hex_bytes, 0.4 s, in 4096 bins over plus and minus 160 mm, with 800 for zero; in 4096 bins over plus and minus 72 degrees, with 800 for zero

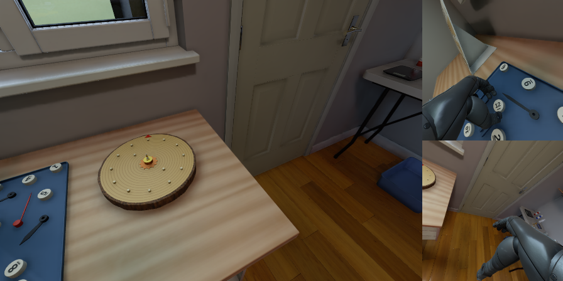R 388 102 95, 0 100 1, 5 -1 100, 96, tips 15 -12 123, 21 106 124, 4 106 125, -13 107 122, -28 104 102. L -597 428 230, 0 100 0, 98 0 19, 38, tips 15 -21 124, 23 -73 125, 6 -73 125, -10 -40 66, -21 -39 60. Base. Head 3 29. Camera 465, -1 65 76, 100 1 0

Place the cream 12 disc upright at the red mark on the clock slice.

8008008008008008000008008008008008008008008008008008008008008008008028038AC800800800B757FE7B080080084180080083B801800800800800800800800800800800800
